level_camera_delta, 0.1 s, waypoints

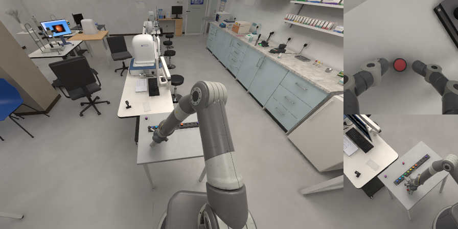R -132 856 547, -37 90 25, 48 -4 88, 35, tips 0 -30 176, 30 124 157, 0 28 178, -30 125 157. Camera 898, 0 72 70, 100 0 0

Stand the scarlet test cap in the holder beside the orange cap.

R500509501500500500491t500505500i500500500m500495500r500500500
